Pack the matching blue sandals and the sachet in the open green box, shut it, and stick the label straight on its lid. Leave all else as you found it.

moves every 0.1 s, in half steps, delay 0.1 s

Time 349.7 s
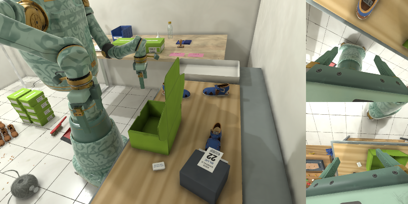C534 R444594367500600500508500600110e386498355 L476626482499600499493499400110e423591529

hold
Le514498518
Le538490545
R499498501 Le557480562
L499500501e565468566
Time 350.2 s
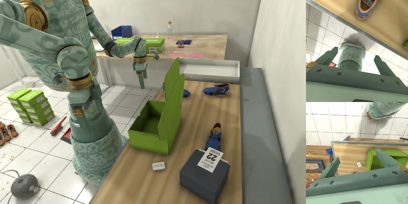C534 R444595367500600500508500600110e386498355 L476626482500600500493500400110e430589536

Le567460563
Le567452554
R500500500 L499500501e565444547
Le562438539
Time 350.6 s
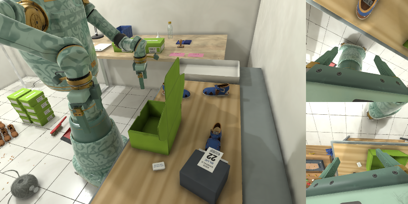C534 R444594367500600500508500600110e386498355 L476626482500600500493500400110e444579547

L499500501e558432531
Le554428521
L499498501e549424514
Le546424506
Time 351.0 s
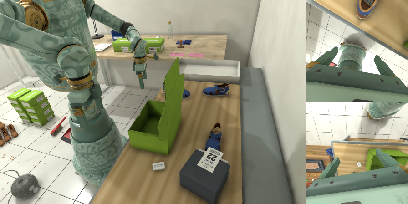C534 R444594367500600500508500600110e386498355 L476626482500600500494500400110e455564552

Le541422499
L500498503e528440496
Le513472498
hold
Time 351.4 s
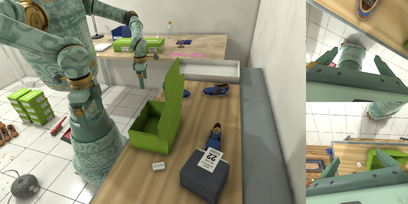C534 R444595367500600500508500600110e386498355 L476626482500600500494500400110e461553551

L500500500499500501500
hold
hold
R499498499
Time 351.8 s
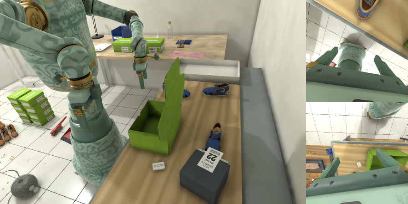C534 R444594367500600500508500600110e386498355 L476626482500600499494499400110e461553552

R496498496500502500500
R494496492e489504498
R491496489499504499500e480508495
R488494487499506499500e477510496
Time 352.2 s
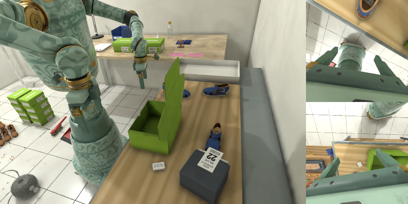C534 R443594365500600500509500600110e384499355 L476626482500600499494499400110e461553552

R485494484500508500500e473512494
R483496483500508500500e473516494
R484498485500508500500e468520493
R484500488500506500500e468524493
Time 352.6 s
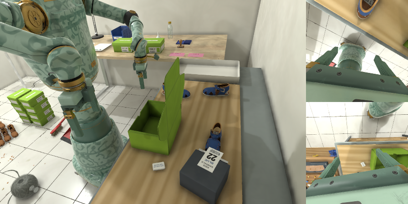C534 R441593362500600500514500599110e379501354 L476626482500600499494499400110e461553552

R484500491501506501500e471528493
R486504495503506500500e476532494
R490506499503504500500e478536494
R496508504503502500500e481540494
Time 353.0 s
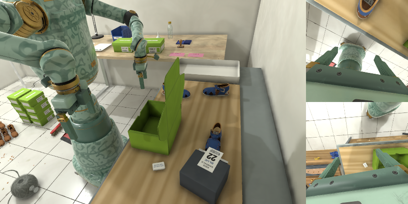C534 R437594361500600502518498598110e372508352 L476626482500600499494499400110e461553551

R499506507501500501500e491538495
R503506511501498501500e494540495
R506504514501496501500e501536496
R509504514e508532497
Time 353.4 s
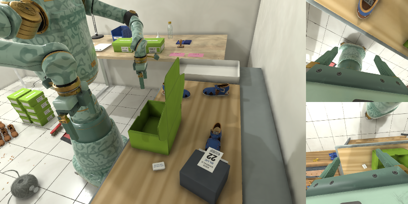C534 R438595363500600503518497598110e370514352 L476626482500600499494499400110e461553551

R512502513500494500500e508528497
R515498513500492500500e511526497
R515498513499492499500e514522496
R513496509497494500500e511514497
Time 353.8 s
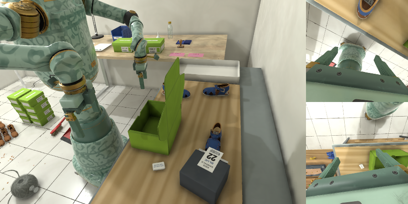C534 R441596366500600503512497599110e372522351 L476626482500600499494499400110e461553552

R513496506497494500500e514510496
R512496505497496500500e513508498
R509496505497496500500e510506498
R506496505e507504498
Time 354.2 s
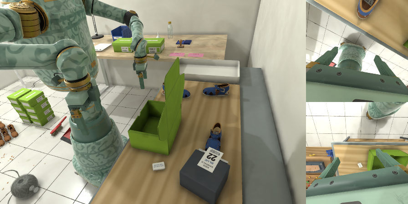C534 R444595367499600501509499600110e375523351 L476626482500600499494499400110e461553552

R503496503e504502498
Re501502499
hold
hold
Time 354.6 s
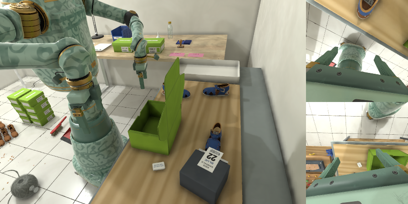C534 R444595367499600501508500600110e376524351 L476626482500600499494499400110e462553552

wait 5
R497498500 L497498500
R497496500e494506500 Le504502501
Re494514500 L500498500e509506502
Re494522500 Le512510505
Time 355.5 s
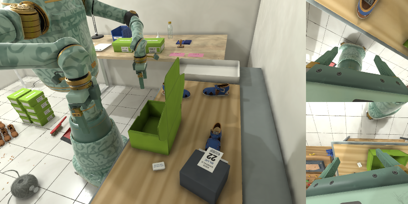C534 R444594367499600500508500600110e375525351 L476626482500600499494499400110e462554552

R500498500500498500500e494526500 Le514512505
R500498500e494530500 Le516514506
Re496532502 Le516516506
Re497530500 Le517514505
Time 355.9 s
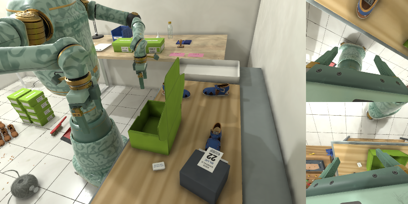C534 R444594367499600500508500600110e374531351 L476626482500600499494499400110e465557553

Re499528501 Le516514503
R500500500e499524501 Le511512502
R500500500e500518500 L500500500e507508501
R499502501e500510500 Le504506498
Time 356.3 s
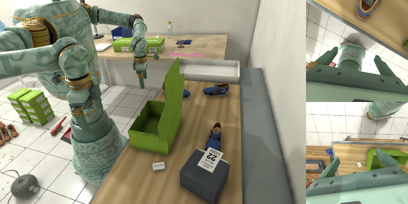C534 R444594367499600501508500600110e373536351 L476626482500600499494499400110e468559554

hold
hold
hold
R496496499500480500488 L517486507500506500490
R493490499500458500475 L539468513500514500474
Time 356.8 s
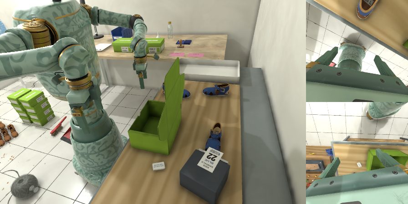C534 R444594367499600501506499600110e373537351 L476626482500600499493499400110e468559554

R490486499499440499500 L559454518500524500500
R489488498499430499488 L568446520503530500486
R489488498499426499500 L572442521503534500500
R490488499500428500497 L571444520500532500500
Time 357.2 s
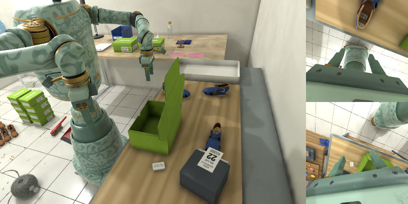C534 R442592367500600500462500592073e371536352 L489616486500600500475500403070e470553555

R490488499500440500500 L558454516500522500500
R490490499500456500500 L542466513501512499500
R493494499500476500500 L520482507
L507492504
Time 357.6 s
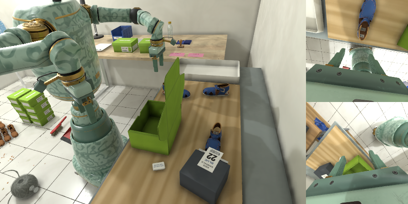C534 R440590366500600500429500570070e369536352 L500607489500600500461500408070e470549555

R500498500
L500500500
hold
B503494504
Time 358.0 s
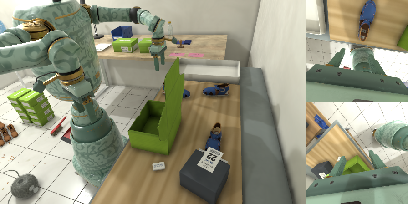C534 R440589366500600500428500569070e369536352 L500607489500600501461500408070e470549555

B507483511
R503502497500500500500 B513471518
B518460524
B523451530
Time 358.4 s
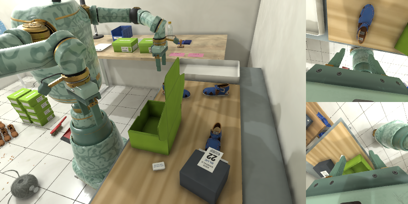C534 R450589358500600500425500566070e380536341 L504607484500600500465500406070e471549548

B525446534
B527443536
B527442537
B527443536
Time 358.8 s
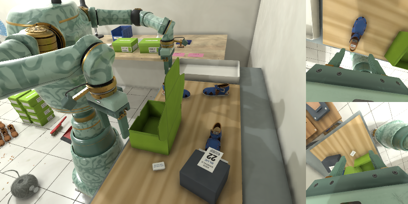C534 R474590343500600500418500558070e405536318 L514607473500600501476500403070e474549534

B524448533
B521455528
B516465522
B511476515
